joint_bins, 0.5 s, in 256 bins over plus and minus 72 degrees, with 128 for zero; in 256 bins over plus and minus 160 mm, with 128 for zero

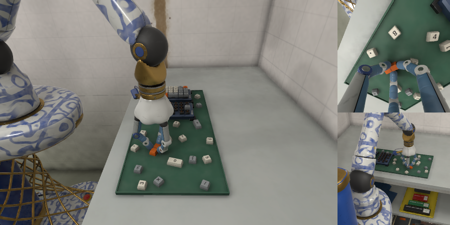R joints 1 35 -16 106 13 42 -32, 500 -108 22, -1 0 -100, 99 14 -1, 16, tips 0 -16 146, 14 8 146, -14 8 147. Torso joints 497. Base. Camera 554 -497 372, -4 84 -54, 100 3 -3

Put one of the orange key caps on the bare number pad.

128 127 128 128 127 130 128 0 128 128 128 128 128 128 128 128 128 128 128 128 128
